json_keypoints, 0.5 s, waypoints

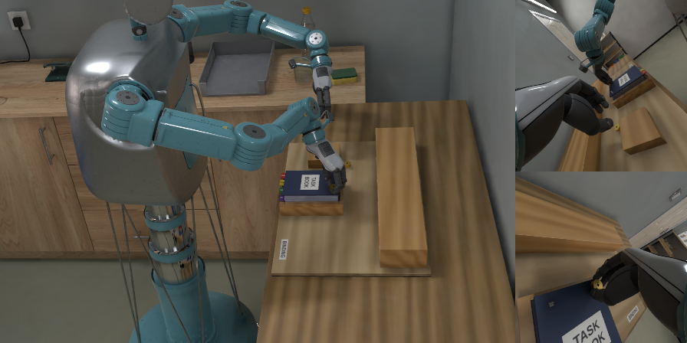R 508 -39 933, -1 1 -100, 59 -80 -1, 14, tips 14 32 124, 24 61 125, 6 60 125. L 475 235 1002, 7 -33 -94, -19 92 -34, 21, tips 15 -29 124, 24 -65 126, 6 -65 125. Base. Camera 599 -1634 2138, -15 80 -58, 99 11 -10
{"right": {"points": [508.4, -40.2, 1052.7, 497.6, -25.8, 932.9, 517.7, -52.9, 932.6], "thumb": [14.2, 31.6, 123.9], "index": [23.9, 60.7, 125.1], "middle": [5.8, 59.9, 124.7]}, "left": {"points": [466.7, 275.0, 1115.1, 471.0, 254.2, 995.2, 479.0, 216.4, 1009.1], "thumb": [14.9, -28.6, 124.0], "index": [24.0, -64.6, 125.7], "middle": [6.2, -64.6, 125.1]}, "base": [0.0, 0.0, 0.000]}

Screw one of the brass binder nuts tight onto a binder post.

{"right": {"points": [508.1, -40.1, 1053.6, 507.0, -30.4, 933.6, 509.2, -50.3, 933.7], "thumb": [16.5, 44.4, 119.8], "index": [23.0, 54.4, 123.0], "middle": [5.6, 54.2, 121.7]}, "left": {"points": [466.9, 274.8, 1114.7, 471.2, 254.0, 994.8, 479.2, 216.0, 1008.8], "thumb": [15.0, -28.4, 124.0], "index": [23.3, -65.0, 125.7], "middle": [6.1, -64.2, 125.0]}, "base": [0.0, 0.1, 0.000]}
